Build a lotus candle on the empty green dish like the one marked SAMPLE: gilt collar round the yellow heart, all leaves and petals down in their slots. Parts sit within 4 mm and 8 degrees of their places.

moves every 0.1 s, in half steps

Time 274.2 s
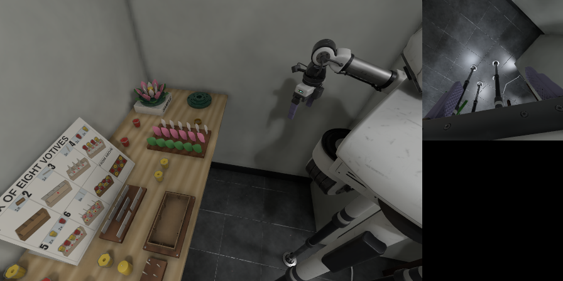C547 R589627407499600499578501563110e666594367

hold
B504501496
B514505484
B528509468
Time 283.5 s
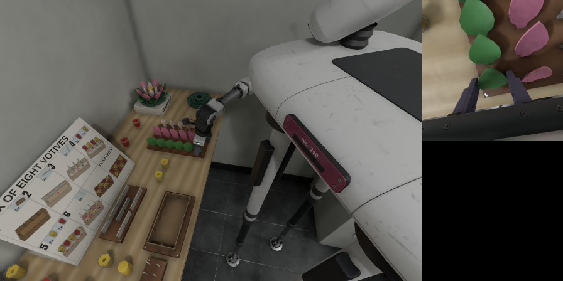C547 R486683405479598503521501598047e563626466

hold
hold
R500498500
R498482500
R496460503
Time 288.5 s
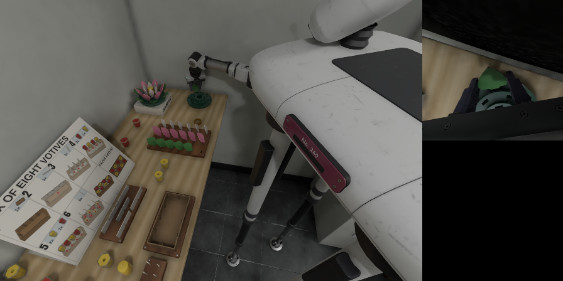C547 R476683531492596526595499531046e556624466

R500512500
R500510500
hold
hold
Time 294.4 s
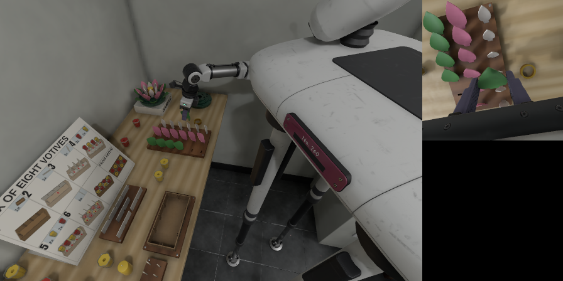C547 R470659443478598503520501598046e568617467

R487494632503500504500e516502501
R484502630e508504500
R484506630e500502500
R486512630502500502500e490504500
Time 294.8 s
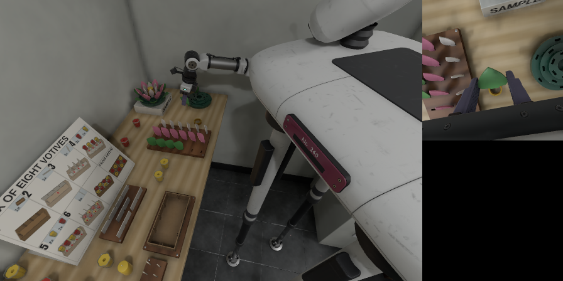C547 R467659470476597504520501598046e570617467

R486518630503500504500e484510499
R484524628e469514498
R486530626e459512498
R486540619502500502500e456514495
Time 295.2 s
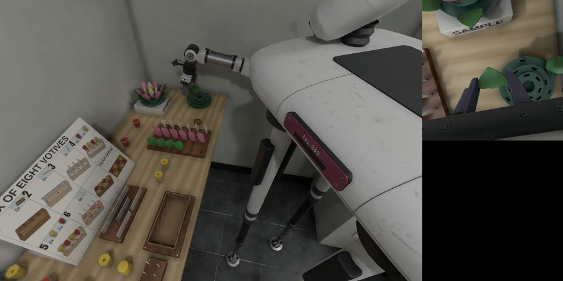C547 R465664497475597504520501598046e564619467

R487552605e450518494
R488554580
R493552544
R496540519
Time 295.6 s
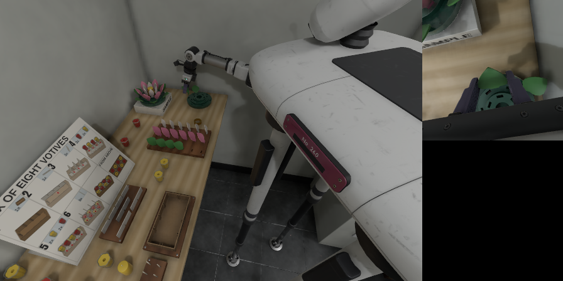C547 R463674515474597504520501598046e555623465

R497522505502500502500
hold
hold
hold
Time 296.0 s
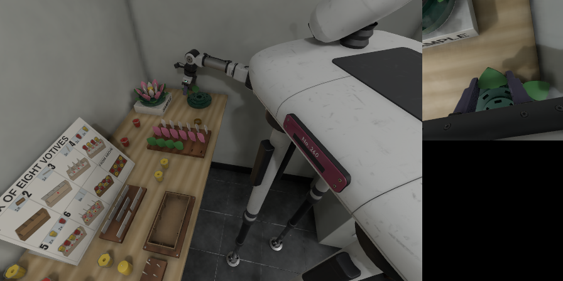C547 R462677515474596505520500598046e555625465

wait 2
R500504500
R498508498500500498500
R498512498
R498510498
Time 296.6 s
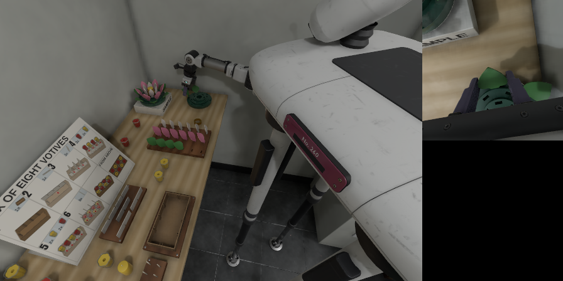C547 R462679515475597505520500598046e554625465

R500510500
R500510500
R500512500
R500512500
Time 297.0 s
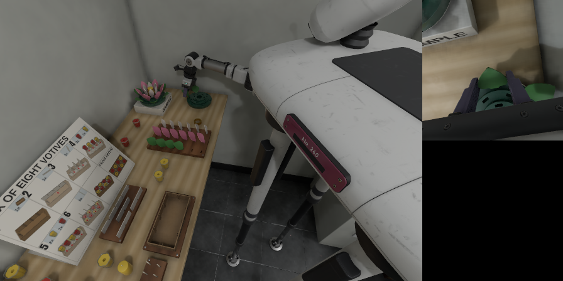C547 R462681515474597505520500598046e554627465

R500512500
R500510500
R500510500
R500510500
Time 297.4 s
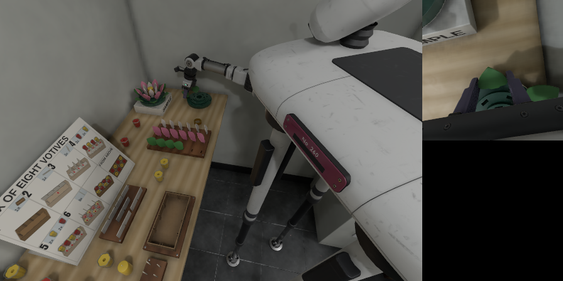C547 R462683515474597505520500598046e554628465

R500508500
hold
hold
R500500500502500500511
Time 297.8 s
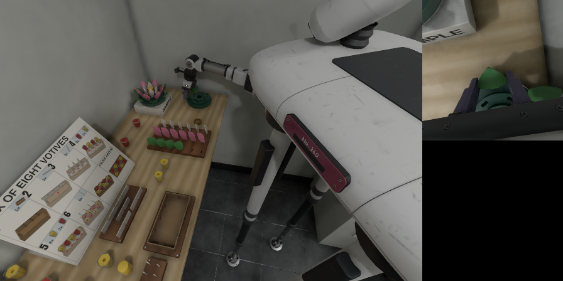C547 R462684515474597505520500598046e554628465

hold
hold
hold
hold
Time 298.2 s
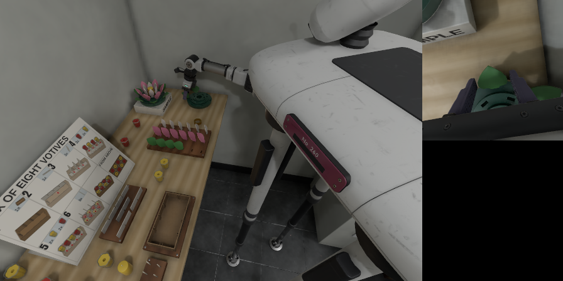C547 R462684515475597506520499598057e554628465

hold
R502496500
R506478499
R510458488e520476506
R513446456e540474508
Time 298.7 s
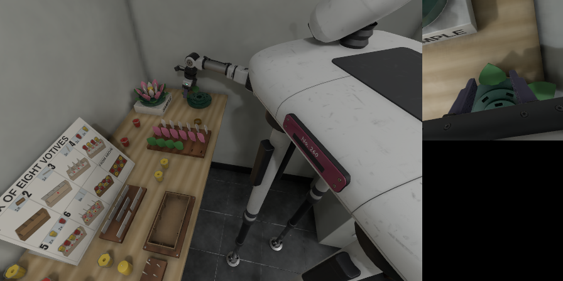C547 R463680514475597506520499598057e556626465

R516444423498500498500e553478507
R512452393e551480508
R509464376
R506474366498500498500
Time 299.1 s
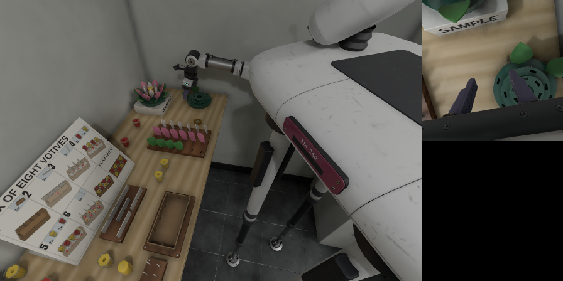C547 R466670497475597506520499598057e567622467

R504476364e518492500
R504482362497500496500e508486500
R501486361e498490500
R501494361497500496500e488496501
